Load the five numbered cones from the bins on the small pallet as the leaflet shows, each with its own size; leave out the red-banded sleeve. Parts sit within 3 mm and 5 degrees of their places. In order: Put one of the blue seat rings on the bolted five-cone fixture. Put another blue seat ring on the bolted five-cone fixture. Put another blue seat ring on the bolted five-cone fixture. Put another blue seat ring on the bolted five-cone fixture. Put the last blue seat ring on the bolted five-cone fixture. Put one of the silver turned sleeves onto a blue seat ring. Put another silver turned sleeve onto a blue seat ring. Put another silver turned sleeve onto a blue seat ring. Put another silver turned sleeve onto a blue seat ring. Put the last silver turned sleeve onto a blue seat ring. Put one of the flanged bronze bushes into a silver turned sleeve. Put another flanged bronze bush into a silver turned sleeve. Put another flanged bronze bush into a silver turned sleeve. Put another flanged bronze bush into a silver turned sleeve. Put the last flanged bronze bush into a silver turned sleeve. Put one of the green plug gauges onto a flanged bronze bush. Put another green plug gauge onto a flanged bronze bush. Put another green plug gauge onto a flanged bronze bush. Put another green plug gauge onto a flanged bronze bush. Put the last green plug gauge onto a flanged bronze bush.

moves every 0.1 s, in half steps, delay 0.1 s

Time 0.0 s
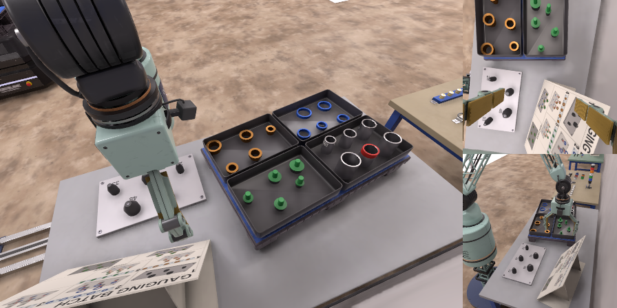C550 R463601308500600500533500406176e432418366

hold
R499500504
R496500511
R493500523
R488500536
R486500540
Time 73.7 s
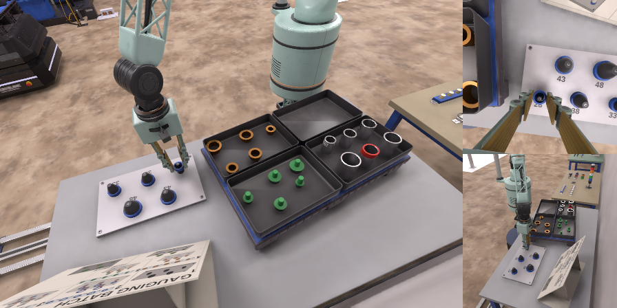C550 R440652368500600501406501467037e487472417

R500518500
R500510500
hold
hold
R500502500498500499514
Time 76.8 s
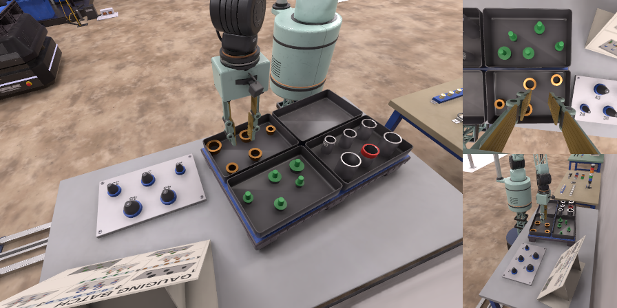C550 R505619370498600499406498467049e533432422

R608494505
R609494503
R609494503
R606496504
R606496504
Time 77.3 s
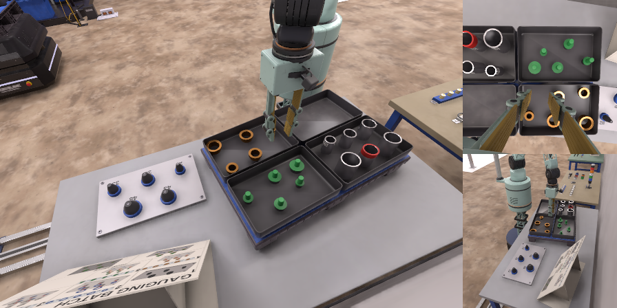C550 R534617371498600499406498467049e551427420

R609496503
R606498504
R600500503
R594506503
R577510501
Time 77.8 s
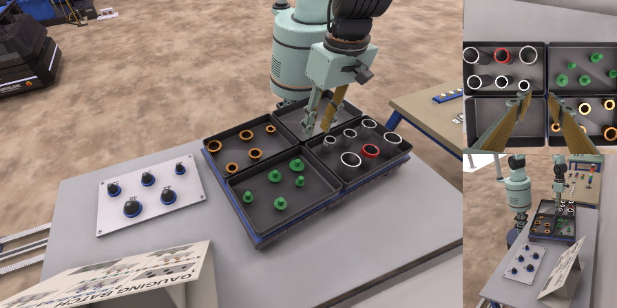C550 R564617371498600500406498467049e570424418

R558514502
R536516502
R519516501
hold
hold
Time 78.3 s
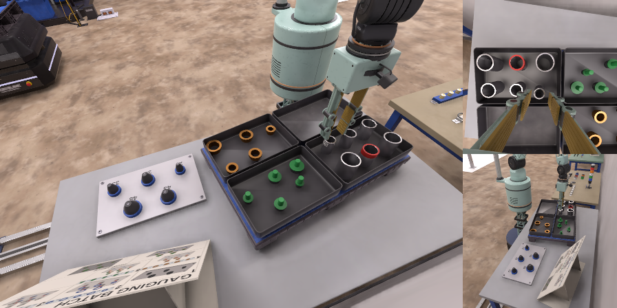C550 R571620372499600500406499467049e575426415

hold
hold
hold
R503512499
R503526499
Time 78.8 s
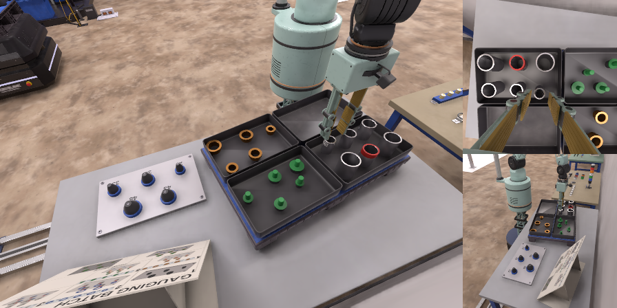C550 R571621372500600500406500467049e575427415

R501542498
R498548499
R500542500
R500526500
R499510502
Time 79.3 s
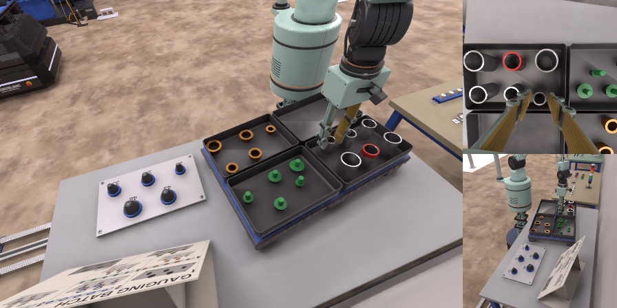C550 R571632371500600500406500467049e574435407

hold
hold
hold
R500500500500500500460
R500500500500500500460
R501500498500500500460
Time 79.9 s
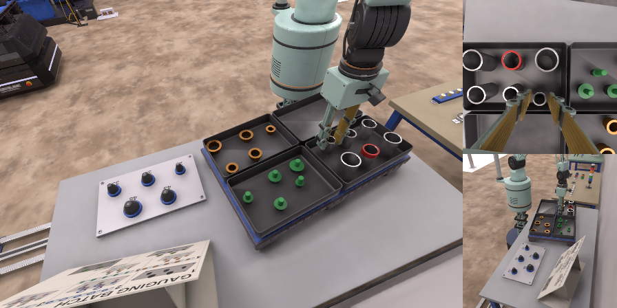C550 R571632372500600500406500467046e574435406

R500500500500500500460
R500500500
hold
hold
hold
hold
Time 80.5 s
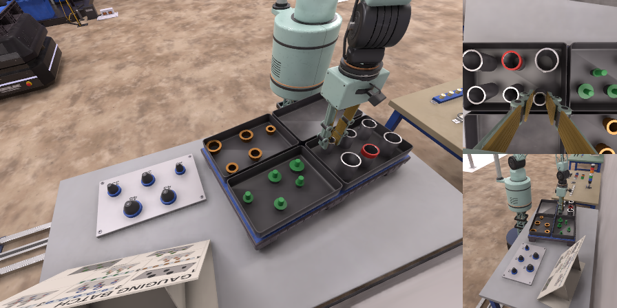C550 R571632372500600500406500467035e574435406

hold
R500488500
R500474500
R500448500
R497428501
R487414501
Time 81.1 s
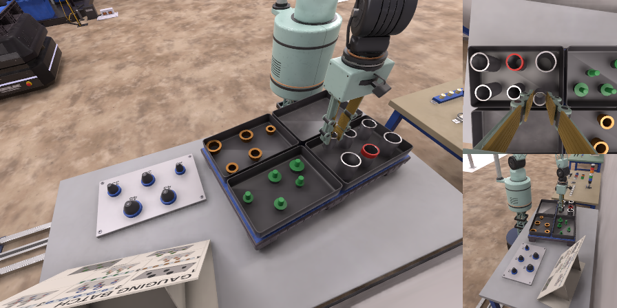C550 R571621372500600499406500467035e575427415

R470414499
R441430498
R415452496
R396474495502500501500
R388490494
